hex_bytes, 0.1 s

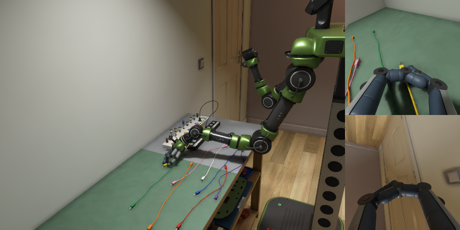R 530 482 2024, -16 53 83, -99 -9 -13, 0, tips 0 -17 145, 12 -21 97, -12 20 147. L -89 803 1259, -64 50 -58, -47 35 81, 0, tips 0 18 145, 12 21 98, -12 -20 146. Base. Camera 1624, -3 39 92, 100 7 0

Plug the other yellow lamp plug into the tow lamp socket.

800800800800800800FFF8008008008008008008008008007FE807801800800800FFF800800800800800800800800800800800800
